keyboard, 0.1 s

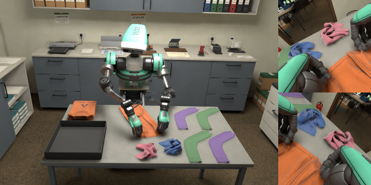R 35 980 1375, 18 98 10, 47 0 -88, 0, tips 16 46 121, 18 58 126, 4 55 125, -12 50 121, -28 52 110. L 169 977 1415, -21 98 -2, -7 1 100, 0, tips 15 -51 119, 23 -54 125, 4 -53 124, -12 -51 121, -28 -52 109. Base. Camera 1012, 1 44 90, 100 -3 0

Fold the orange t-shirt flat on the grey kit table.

R> a9 r1 s1 e1 L> a9 r1 s3 e1
